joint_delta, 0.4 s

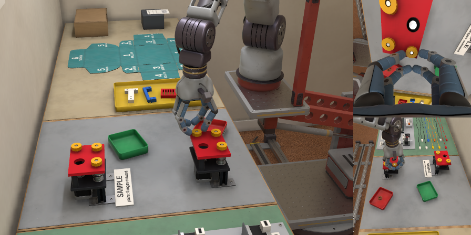R joints -52 28 100 0 52 40, 641 438 922, -1 -1 -100, 98 22 -1, 26, tips 18 -21 145, 18 21 146, -18 7 142, -18 -8 142. Torso joints 342. Camera 839 1392 1502, -14 -86 -50, -99 16 0

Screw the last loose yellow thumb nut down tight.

R492468469500564508516t501489501i500508501m500521504r500480504
